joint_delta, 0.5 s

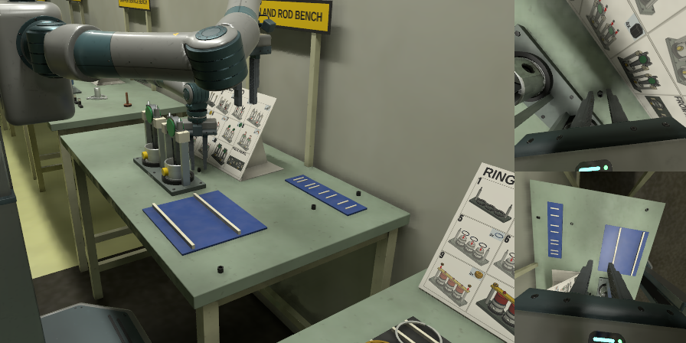R joints 92 65 -72 118 100 -107 -36, 499 -377 327, 1 0 -100, -100 0 -1, 36. L joints 70 12 -93 98 69 -86 150, 522 -37 22, 0 0 -100, 89 -45 0, 30. Torso joints 803. Base. Camera -129 -1360 604, 52 77 -38, 83 -56 1

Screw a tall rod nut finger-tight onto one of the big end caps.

L495501498501491504505500 B500500500
